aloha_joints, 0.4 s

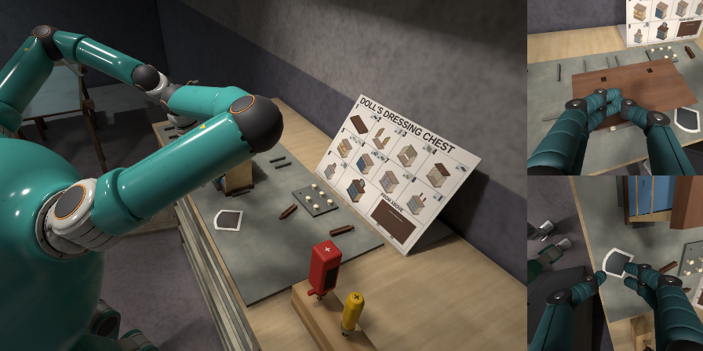R joints 144 75 -99 130 104 -84 113, 410 -187 147, 14 -16 -98, 83 -52 20, 24, tips 0 -21 146, 12 20 147, -12 20 147. L joints 141 54 -101 108 -103 38 -36, 578 -58 198, 52 -50 -69, -69 -72 0, 0, tips 0 4 144, 12 -1 145, -12 0 145. Torso joints 378. Base. Camera -87 -716 689, 66 46 -60, 57 -82 0
[2.466, 0.943, -1.762, 1.878, -1.804, 0.668, -0.620, 0.00, 0.000, 0.004, 0.144, 0.012, -0.001, 0.145, -0.012, 0.000, 0.145, 2.507, 1.302, -1.734, 2.271, 1.810, -1.470, 1.978, 0.19, 0.000, -0.021, 0.146, 0.012, 0.020, 0.147, -0.012, 0.020, 0.147, 0.378, 0.000, 0.000, 0.000]

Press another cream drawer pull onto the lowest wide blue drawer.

[2.465, 0.943, -1.763, 1.878, -1.804, 0.668, -0.620, 0.00, 0.000, -0.010, 0.136, 0.012, 0.010, 0.139, -0.012, 0.011, 0.139, 2.432, 1.444, -1.795, 2.081, 1.845, -1.429, 2.063, 0.19, 0.000, -0.021, 0.146, 0.012, 0.020, 0.147, -0.012, 0.020, 0.147, 0.378, 0.000, 0.000, 0.000]
